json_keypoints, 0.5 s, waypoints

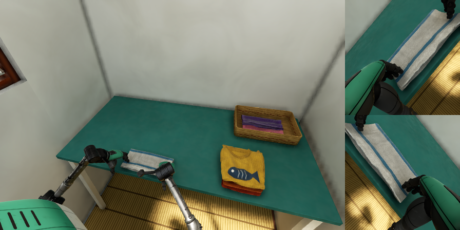R 589 -130 847, -5 -3 -100, 93 36 -6, 93, tips 15 -7 124, 21 101 126, 4 100 126, -13 101 122, -28 100 105. L 583 124 850, -5 1 -100, -96 26 5, 90, tips 15 6 125, 21 -100 126, 4 -99 126, -13 -100 122, -27 -98 106. Base. Camera 146 -350 1651, 74 26 -62, 31 -95 -4
{"right": {"points": [594.7, -127.2, 966.9, 535.9, -150.8, 850.3, 641.1, -110.2, 843.8], "thumb": [14.9, -7.4, 124.4], "index": [21.4, 100.7, 125.7], "middle": [4.0, 100.4, 125.6], "ring": [-12.8, 101.1, 121.9], "little": [-27.6, 100.1, 104.6]}, "left": {"points": [588.8, 123.2, 969.4, 529.6, 138.9, 852.4, 636.0, 110.0, 846.7], "thumb": [14.9, 5.6, 124.7], "index": [21.4, -100.2, 125.8], "middle": [3.7, -99.4, 125.8], "ring": [-12.8, -100.1, 121.9], "little": [-27.2, -98.1, 105.5]}, "base": [0.0, 0.0, 0.000]}

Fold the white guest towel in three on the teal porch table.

{"right": {"points": [590.9, -128.9, 972.8, 530.8, -153.0, 856.4, 638.6, -111.4, 849.6], "thumb": [15.0, -12.7, 123.5], "index": [21.4, 105.9, 124.8], "middle": [4.0, 106.0, 125.5], "ring": [-12.8, 106.5, 121.9], "little": [-28.6, 104.9, 102.2]}, "left": {"points": [585.6, 123.9, 976.4, 523.6, 140.4, 859.5, 635.4, 110.0, 853.6], "thumb": [14.7, 11.9, 122.8], "index": [21.4, -105.3, 123.9], "middle": [3.7, -105.9, 124.8], "ring": [-12.8, -106.6, 121.9], "little": [-28.3, -104.3, 102.7]}}
